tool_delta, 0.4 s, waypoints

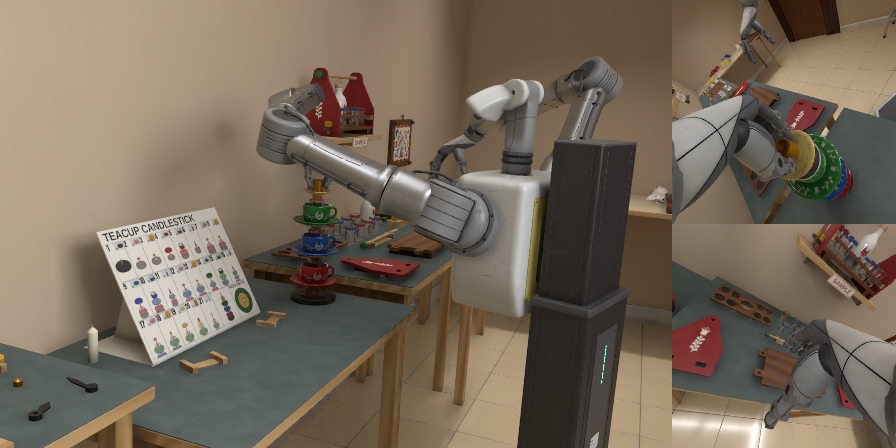R 364 239 2114, 0 100 0, -76 0 65, 104, tips 9 -10 133, 25 112 135, 7 113 135, -11 113 131. L -38 239 1862, -1 100 -3, -78 -2 -63, 27, tips 15 -27 134, 27 -71 135, 6 -71 135, -11 -47 61. Base. Camera 570, 1 19 98, 100 -5 0

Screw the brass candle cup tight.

R499500500 L500499499503501400504t500501500i499497500m501496500r500502509 B500500500
